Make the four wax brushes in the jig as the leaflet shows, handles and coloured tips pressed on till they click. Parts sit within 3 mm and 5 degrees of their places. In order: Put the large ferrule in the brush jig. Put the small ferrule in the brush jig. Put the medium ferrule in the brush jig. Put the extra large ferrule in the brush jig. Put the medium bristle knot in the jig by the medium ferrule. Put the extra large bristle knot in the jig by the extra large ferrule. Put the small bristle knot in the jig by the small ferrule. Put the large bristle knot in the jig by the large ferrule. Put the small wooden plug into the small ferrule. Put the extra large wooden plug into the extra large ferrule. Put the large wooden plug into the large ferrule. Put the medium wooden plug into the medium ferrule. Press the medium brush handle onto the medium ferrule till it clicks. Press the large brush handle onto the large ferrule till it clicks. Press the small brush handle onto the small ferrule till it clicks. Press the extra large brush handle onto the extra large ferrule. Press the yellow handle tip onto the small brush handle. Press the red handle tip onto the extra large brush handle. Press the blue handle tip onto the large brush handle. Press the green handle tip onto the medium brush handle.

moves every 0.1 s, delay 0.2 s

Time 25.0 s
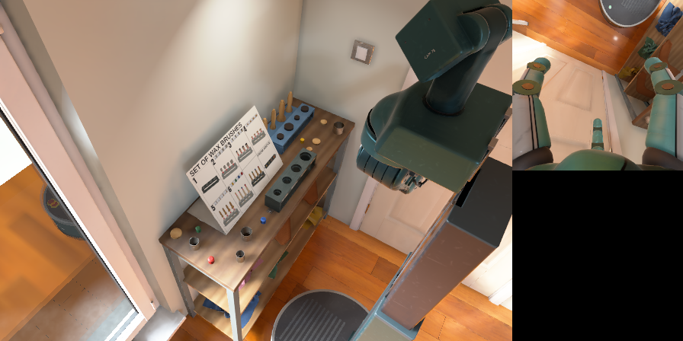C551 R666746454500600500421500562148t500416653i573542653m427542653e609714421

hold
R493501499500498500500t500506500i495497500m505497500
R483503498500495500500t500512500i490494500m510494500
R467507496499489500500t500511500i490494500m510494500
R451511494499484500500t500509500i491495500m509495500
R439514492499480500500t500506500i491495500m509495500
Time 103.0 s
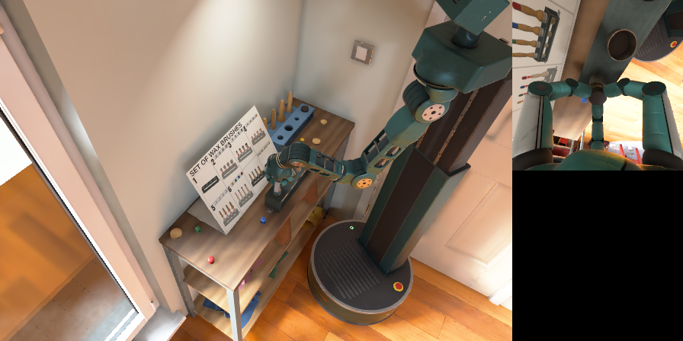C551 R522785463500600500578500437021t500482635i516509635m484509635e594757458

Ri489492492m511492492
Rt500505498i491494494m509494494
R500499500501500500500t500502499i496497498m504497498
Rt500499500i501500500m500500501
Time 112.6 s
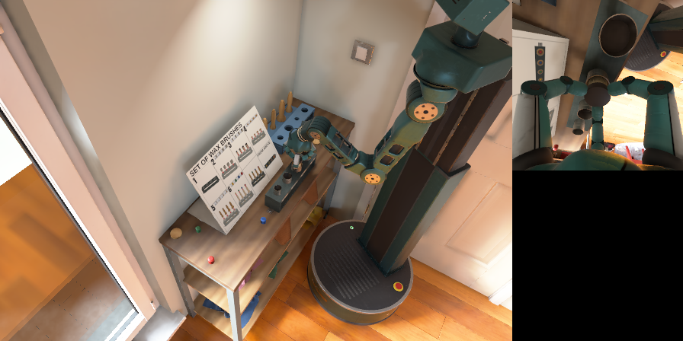C551 R542784494500600500572500431033t500475635i521512635m480512635e609761465

Ri490491493m510492493
Ri490491493m510492493
Rt500506497i492493495m507494495
Rt500502499i497497499m503498499
R500499500t500499500i501500500m499500500
Rt500499500
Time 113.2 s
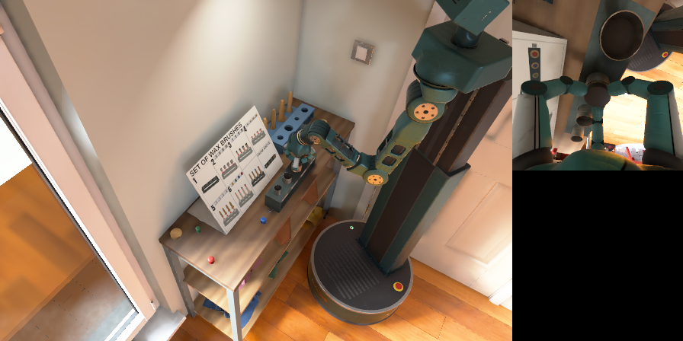C551 R542786494500600500572500431033t500475635i521512635m480512635e610761465

Rt500498500i501501500m499501500
Rt500498500i502501500m498501500
Rt500495501i505503500m494503500
R500498500
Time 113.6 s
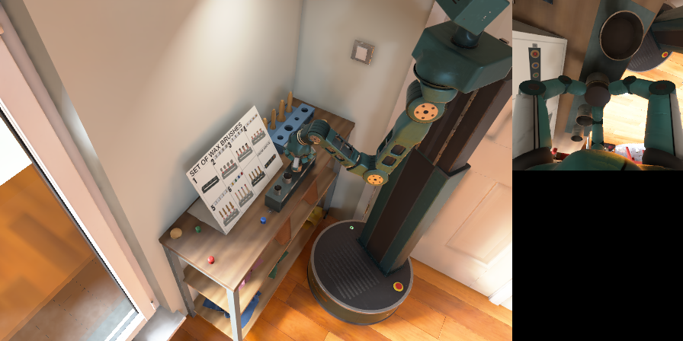C551 R542786494500600500572500431037t500472636i523513636m478513636e610761465

R501496500
R501490501500503500500
R502485505500507500500
R505487521499517500500
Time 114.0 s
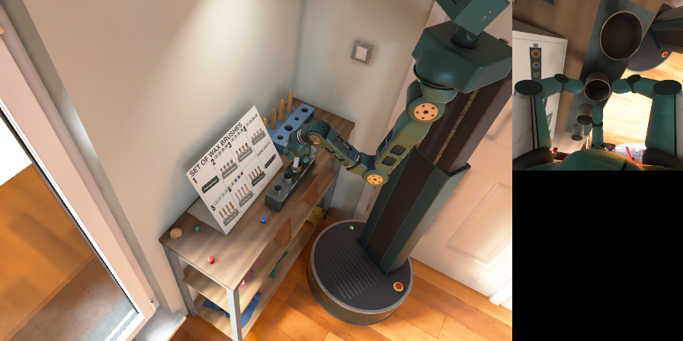C551 R543785494500600500572500430047t500468636i528516636m473516636e609761465

R511493539499526499500
R516499554499532499500
R519504561500534499500
R521514562500534500500
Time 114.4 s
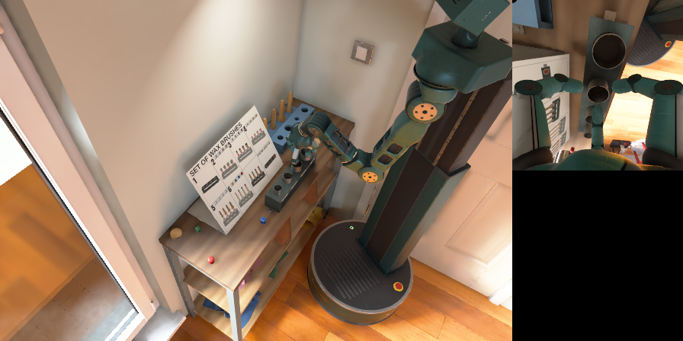C551 R545781501500600499555499417048t500468637i528516636m472516636e605760468

R523525558501533500500
R525535547501527499500
R525539534501519499500
R518535519502509500500
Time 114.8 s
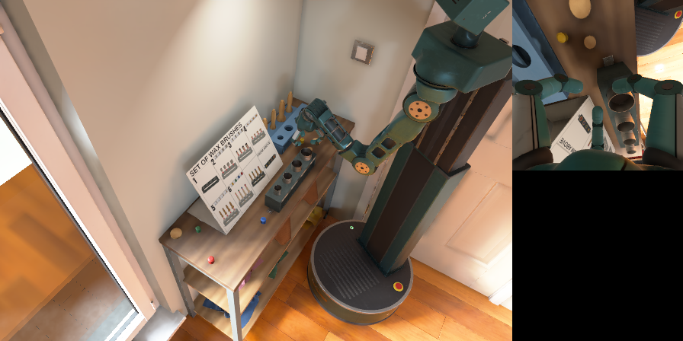C551 R553786526500600498511498401048t500468637i528516636m472516636e603759475

R510527508
R504515501
hold
hold
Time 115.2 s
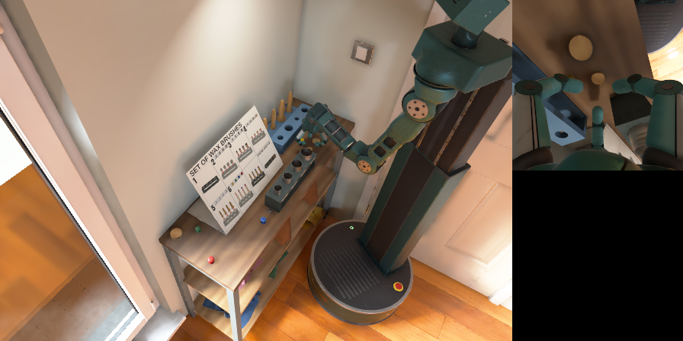C551 R561799536500600499493499400048t500468637i528516636m472516636e607760476

hold
R500507500
R500515499
R500520499
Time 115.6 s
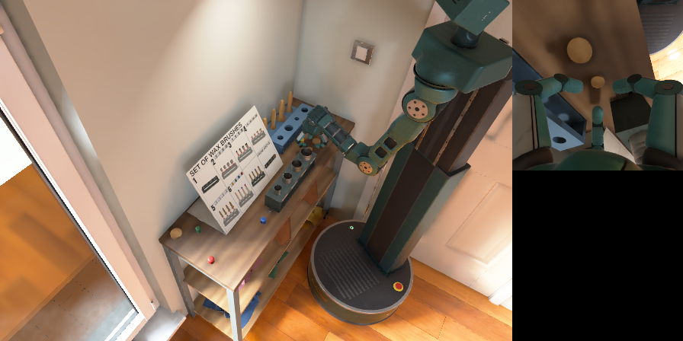C551 R561801536500600500494500400048t500468637i528516636m472516636e608760475

R499520500
R500517500
R500513500
hold
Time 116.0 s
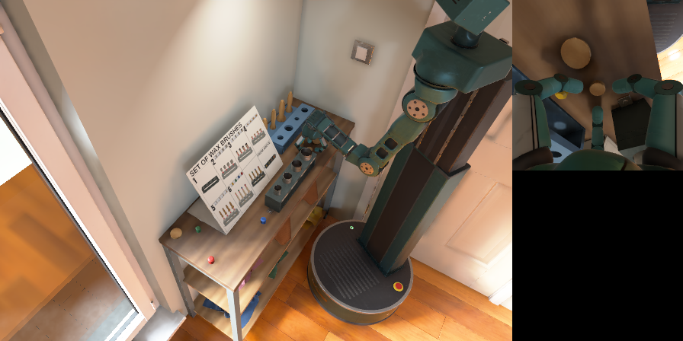C551 R561809535500600500494500400048t500468637i528516636m472516636e609760474

R500502500
hold
hold
Rt500504500i496498500m504498500
hold
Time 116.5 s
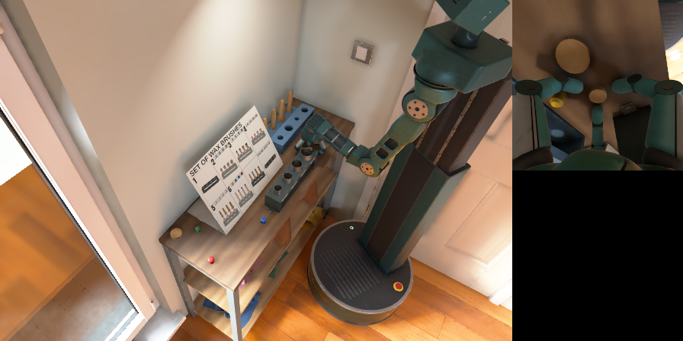C551 R561811535500600500494500400048t500468636i528516636m472516636e609760474

Ri496498500m504498500
Rt500505500i496498500m504498500
Ri496498500m504498500
Rt500504500i496498500m504498500
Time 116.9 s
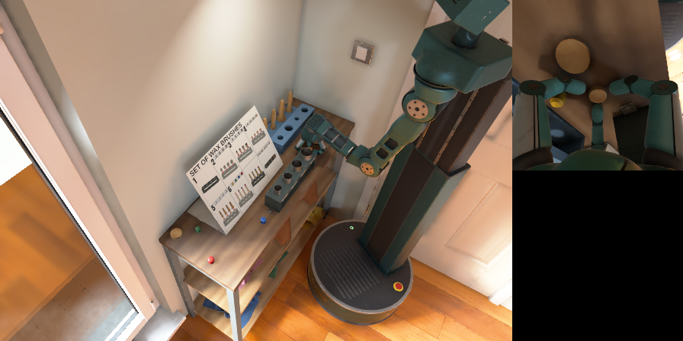C551 R561811535500600500494500400039t500472636i524514636m476514636e609760474

Rt500503500i496498500m504498500
Rt500503500i496498500m504498500
Rt500503500i496498500m504498500
Rt500503500i496498500m504498500
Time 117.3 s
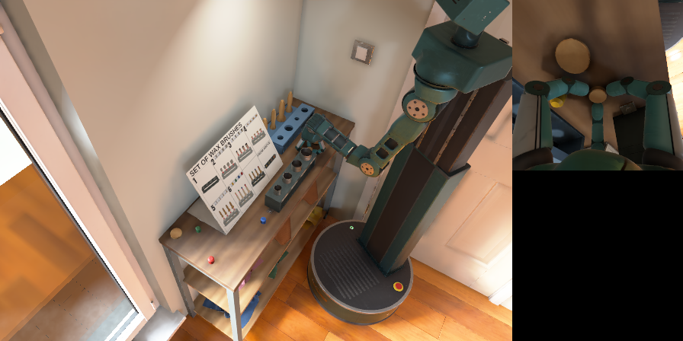C551 R561811535500600500494500400028t500477636i519511636m481511636e609760474

Rt500504500i496498500m504498500
Rt500500499i498499499m502499499
Rt500504497i494496495m507496495
Rt500507494i489494491m511494491
R500495500500500499500t500509494i488493491m512493491
